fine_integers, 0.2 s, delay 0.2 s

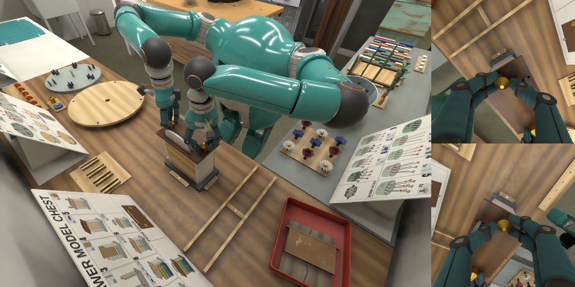R 453 -9 206, 0 0 -100, -84 -55 0, 16, tips 0 -17 145, 12 17 147, -12 15 146. L 452 138 206, 0 0 -100, 83 -55 0, 16, tips 0 17 146, 12 -16 146, -12 -16 147. Base. Camera 728 418 668, -50 -42 -76, -66 75 1
45285,-911,20599,-27625,14927,-56,1593,0,-1714,14541,1152,1700,14659,-1151,1478,14637,45208,13822,20572,27661,14849,8,1600,0,1722,14553,1151,-1615,14646,-1151,-1561,14708,0,0,0

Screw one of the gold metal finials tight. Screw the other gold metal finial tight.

45286,-1098,20682,-17371,26059,-63,144,0,-891,14239,1151,1060,14452,-1151,892,14441,45044,13734,20538,31372,152,61,113,0,835,14250,1152,-1016,14445,-1152,-838,14472,2,-2,1
